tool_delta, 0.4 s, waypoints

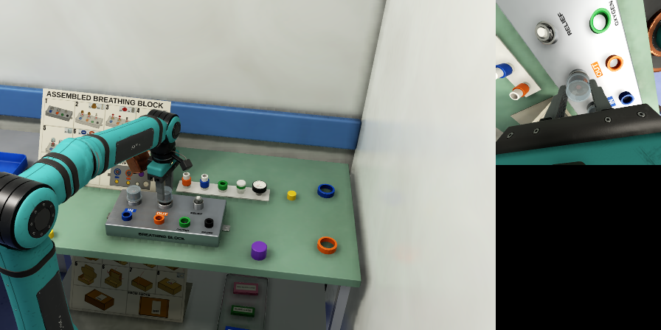R -194 950 1207, 0 100 0, -35 0 -94, 41. Base. Camera 1845, 3 57 82, 100 -5 0

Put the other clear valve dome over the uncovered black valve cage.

R500500510500500500495 B500500500
